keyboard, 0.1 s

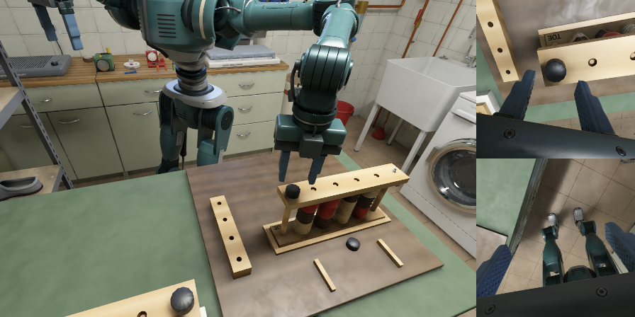R -413 161 650, 0 100 0, -81 0 58, 110. L 129 323 367, 0 100 0, 100 0 -8, 47. Base. Camera 544, 3 61 79, 100 -4 0

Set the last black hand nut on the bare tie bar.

B -2 5 -0.1
